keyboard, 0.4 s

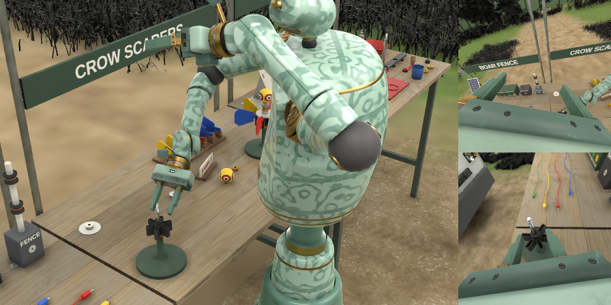R -190 1042 1458, -31 59 -75, -93 0 38, 44. L -124 485 1251, -83 32 46, 56 42 71, 110. Base. Camera 1221, 0 51 86, 100 0 0

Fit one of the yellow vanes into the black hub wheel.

R> d4 r50 w10
